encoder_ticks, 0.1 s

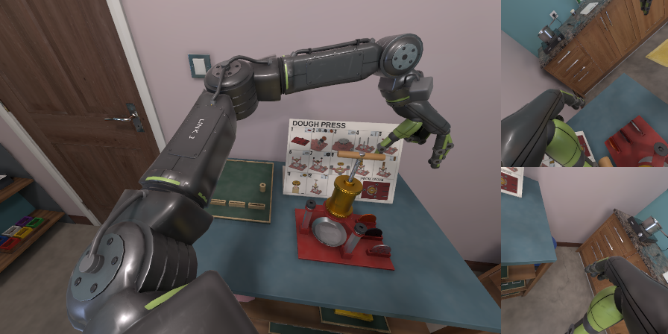R joints 61 69 -34 127 -110 95 -133, 423 -296 251, 0 0 -100, 100 0 0, 96, tips 15 -12 123, 21 106 124, 4 106 125, -13 107 122, -28 104 102. L joints 115 35 -100 76 116 -64 -13, 573 116 322, 0 1 -100, -61 79 0, 96, tips 11 9 122, 23 -104 125, 6 -106 125, -10 -41 66, -22 -39 59. Torso joints 412. Base. Head 51 38. Camera 78 65 573, 50 61 -62, 77 -63 0
2739,2831,1664,3498,792,3131,534,96,15,-12,123,21,106,124,4,106,125,-13,107,122,-28,104,102,3358,2441,915,2907,3371,1324,1899,96,11,9,122,23,-104,125,6,-106,125,-10,-41,66,-22,-39,59,412,0,0,2048,2626,2481

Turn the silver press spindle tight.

2739,2831,1664,3498,792,3131,533,96,15,-12,123,21,106,124,4,106,125,-13,107,122,-28,104,102,3358,2442,914,2911,3369,1328,1904,96,15,7,123,23,-106,125,6,-107,125,-10,-41,66,-22,-39,59,412,0,0,2048,2626,2481
